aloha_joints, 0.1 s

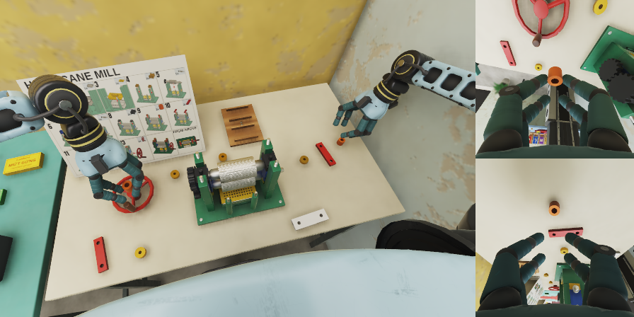R joints 63 73 -83 72 -69 71 -11, 455 -440 95, 0 37 -93, -100 -5 -2, 30, tips 19 -23 132, 19 23 131, -19 23 131, -19 -23 131. L joints 93 53 -105 113 -73 84 -19, 357 179 185, -35 -9 -93, 26 -96 -1, 18, tips 18 18 131, 19 -17 131, -19 -15 131, -19 14 131. Torso joints 767. Base. Camera 119 -17 650, 48 -12 -87, -23 -97 0
[1.627, 0.933, -1.835, 1.968, -1.274, 1.469, -0.324, 0.16, 0.018, 0.018, 0.131, 0.019, -0.017, 0.131, -0.019, -0.015, 0.131, -0.019, 0.014, 0.131, 1.100, 1.266, -1.454, 1.257, -1.199, 1.241, -0.201, 0.27, 0.019, -0.023, 0.132, 0.019, 0.023, 0.131, -0.019, 0.023, 0.131, -0.019, -0.023, 0.131, 0.767, 0.000, 0.000, 0.000]

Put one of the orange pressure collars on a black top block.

[1.674, 0.697, -1.741, 1.919, -1.168, 1.530, -0.240, 0.14, 0.018, 0.017, 0.131, 0.019, -0.015, 0.131, -0.019, -0.015, 0.131, -0.019, 0.014, 0.131, 1.058, 1.198, -1.476, 1.129, -1.167, 1.201, -0.229, 0.26, 0.019, -0.023, 0.131, 0.019, 0.023, 0.131, -0.019, 0.023, 0.131, -0.019, -0.023, 0.131, 0.767, 0.000, 0.000, 0.000]
